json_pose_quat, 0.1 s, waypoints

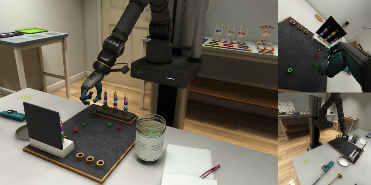R 559 -36 841, 5 0 -100, 96 -27 5, 6, tips 15 25 91, 15 53 91, 6 36 63. Base. Camera 1122 429 1201, -82 -41 -40, -46 89 4
{"arm": {"position": [0.559, -0.036, 0.841], "rotation": [0.016, 0.796, 0.605, 0.019], "gripper": 0.006, "thumb": [0.015, 0.025, 0.091], "index": [0.015, 0.053, 0.091], "middle": [0.006, 0.036, 0.063]}, "base": [0.000, 0.000, 0.000]}

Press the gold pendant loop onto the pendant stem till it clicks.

{"arm": {"position": [0.643, -0.054, 0.818], "rotation": [0.036, 0.909, 0.414, 0.017], "gripper": 0.005, "thumb": [0.015, 0.026, 0.090], "index": [0.015, 0.052, 0.091]}}
